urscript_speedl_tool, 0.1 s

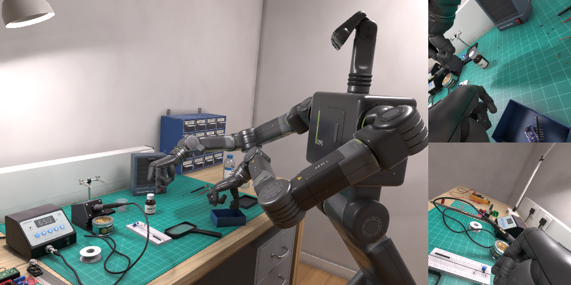R -168 383 1085, -11 90 -42, -72 -36 -59, 0, tips 22 44 80, 17 48 125, 6 44 74, -10 40 66, -22 38 60. L 62 446 1102, -2 100 -6, 97 0 -24, 29, tips 16 -17 107, 16 -77 108, 6 -44 74, -10 -40 66, -22 -40 60. Camera 502, 1 18 98, 100 -7 0

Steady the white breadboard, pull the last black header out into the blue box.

speedl(in_tool([0.048, 0.102, 0.088, 0.04, 0.06, -0.16]), a=5) # right
rq_move(255) # right
set_thumb([0.000, 0.000, 0.000]) # right
set_index([0.000, 0.000, 0.000]) # right
set_middle([0.000, 0.000, 0.000]) # right
set_ring([0.000, 0.000, 0.000]) # right
set_little([0.000, 0.000, 0.000]) # right
speedl(in_tool([-0.175, -0.126, -0.018, 0.01, -0.14, 0.40]), a=5) # left
rq_move(178) # left
set_thumb([0.000, 0.000, 0.000]) # left
set_index([0.000, 0.000, 0.000]) # left
set_middle([0.000, 0.000, 0.000]) # left
set_ring([0.000, 0.000, 0.000]) # left
set_little([0.000, 0.000, 0.000]) # left
